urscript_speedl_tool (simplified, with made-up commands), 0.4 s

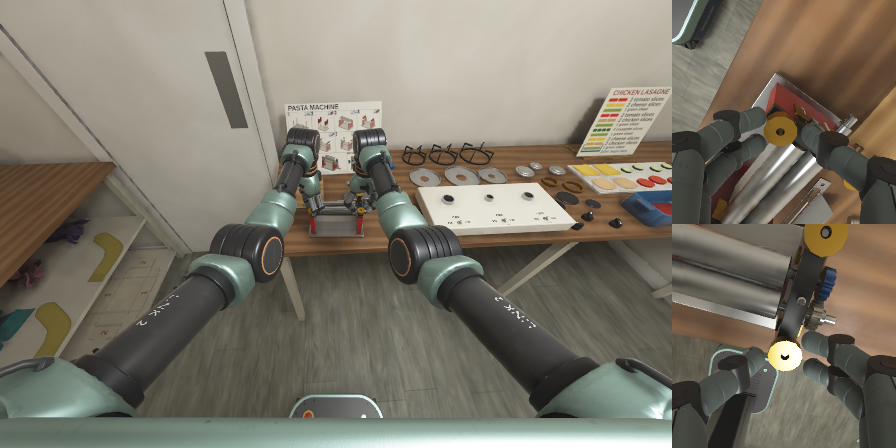R 83 539 530, 0 100 0, 94 0 33, 28, tips 0 -23 146, 12 21 147, -12 22 146. L -82 539 533, 0 100 1, -55 -1 84, 26, tips 0 22 145, 12 -21 147, -12 -21 147. Base. Head 0 49. Camera 671, 0 76 65, 100 0 0

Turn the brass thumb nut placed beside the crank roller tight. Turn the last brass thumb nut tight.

right: speedl(in_tool([-0.004, 0.001, 0.000, 0.00, 0.00, -2.13]), a=5)
right: rq_move(198)
right: set_thumb([0.000, 0.000, 0.000])
right: set_index([0.000, 0.000, 0.000])
right: set_middle([0.000, 0.000, 0.000])
left: speedl(in_tool([0.003, -0.002, 0.001, 0.01, 0.01, -2.14]), a=5)
left: rq_move(199)
left: set_thumb([0.000, 0.002, 0.000])
left: set_index([0.000, 0.000, 0.000])
left: set_middle([0.000, 0.000, 0.000])
set_base([0.000, 0.000, 0.000])
set_head([0.00, 0.00])
